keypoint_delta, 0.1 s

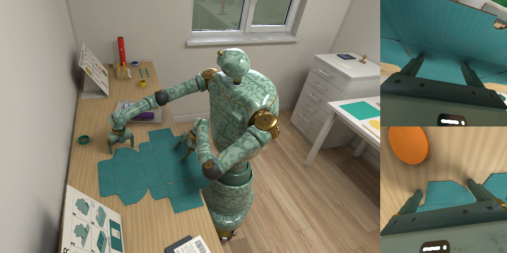R -322 960 980, 0 100 0, 87 0 49, 109. L -1 954 955, -53 83 -19, 34 0 -94, 91. Base. Camera 972, 4 62 78, 100 -6 0

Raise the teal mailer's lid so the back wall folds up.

R510503499495498497503500501 L498509498506503497503502506 B500500500
